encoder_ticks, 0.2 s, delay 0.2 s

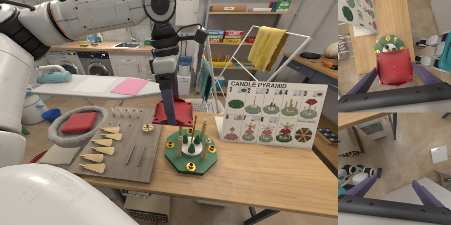R joints 50 124 -57 133 -75 75 -167, 222 -458 133, 0 0 -100, 1 -100 0, 128. L joints 125 49 -103 104 117 -90 -11, 431 201 268, 5 -13 -99, -91 -41 1, 121. Torso joints 391. Base. Head 31 39. Camera 143 45 511, 66 40 -63, 52 -85 0
2619,3459,1400,3563,1191,2898,147,128,3467,2610,876,3236,3379,1021,1919,121,391,0,0,2048,2405,2491

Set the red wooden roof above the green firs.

2620,3460,1399,3563,1192,2897,146,128,3417,2460,864,3101,3368,1078,1916,111,391,0,0,2048,2403,2491
